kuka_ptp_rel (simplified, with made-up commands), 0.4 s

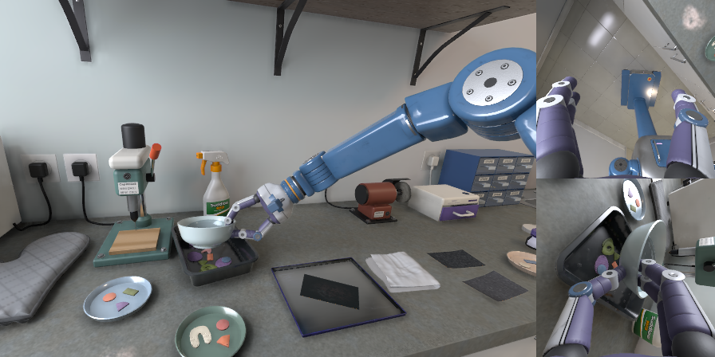R joints 133 32 76 47 -40 -89, 723 -327 89, 60 53 -60, 61 18 77, 0, tips 0 -7 144, 12 11 146, -12 10 146. L joints 161 0 73 0 -88 90, 548 225 310, 0 0 -100, 0 -100 0, 126, tips 0 75 145, 12 -74 147, -12 -74 147. Torso joints 685. Camera 364 84 380, 53 -80 -29, -82 -56 5

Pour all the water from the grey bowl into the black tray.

R: PTP_REL {A1 -2.60, A2 -0.05, A3 -2.55, A4 2.26, A5 -4.29, A6 6.41}
L: PTP_REL {A1 0.07, A2 0.03, A3 0.08, A4 -0.02, A5 0.03, A6 -0.01}
